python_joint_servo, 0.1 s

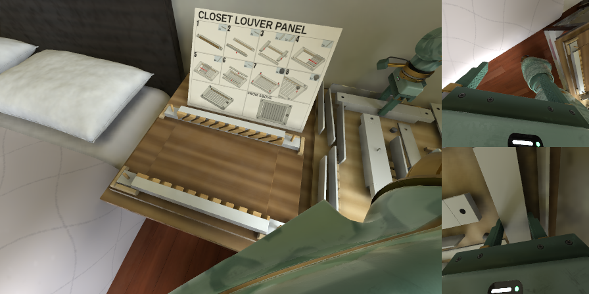R joints -47 105 1 46 162 -70 -76, 326 -756 817, 0 0 -100, 70 -72 0, 48. L joints 120 -23 71 107 -62 -140 -37, 392 413 1134, 0 0 -100, 0 -100 0, 110. Torso joints 256. Base. Head -28 56. Camera 164 -33 1278, 49 -26 -83, -47 -88 0
right.servo_j([-0.818, 1.833, 0.021, 0.803, 2.819, -1.216, -1.322])
right.gripper.move(0.048)
left.servo_j([2.093, -0.407, 1.243, 1.866, -1.076, -2.435, -0.648])
left.gripper.move(0.110)
torso.move(0.256)
base.move(0.000, 0.000, 0.000)
head.move(-0.488, 0.978)

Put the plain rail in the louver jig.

right.servo_j([-0.753, 1.827, -0.017, 0.820, 2.791, -1.226, -1.302])
right.gripper.move(0.038)
left.servo_j([2.093, -0.406, 1.243, 1.867, -1.076, -2.436, -0.649])
